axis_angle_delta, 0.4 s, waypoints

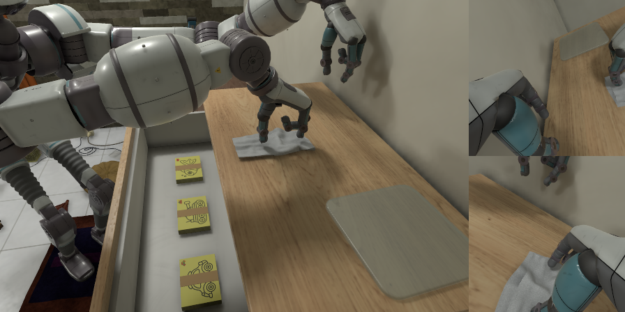R 899 252 984, -5 7 -100, 70 72 1, 50, tips 22 10 154, 21 107 155, 9 54 92. L 938 480 1079, 1 0 -100, -93 35 0, 22, tips 21 -28 153, 22 -88 155, 9 -54 93. Camera 1126 -306 1377, -44 65 -62, 83 56 1

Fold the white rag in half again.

right position: -0.6 -2.0 0.1; rotation: -0.62 -0.62 0.48 1.9; gripper: 5.9; thumb: 0.0 -0.6 0.0; index: 0.0 0.5 0.0; middle: 0.0 0.0 0.0
left position: 0.1 0.0 0.0; thumb: 0.0 0.0 0.0; index: 0.0 0.0 0.0; middle: 0.0 0.0 0.0
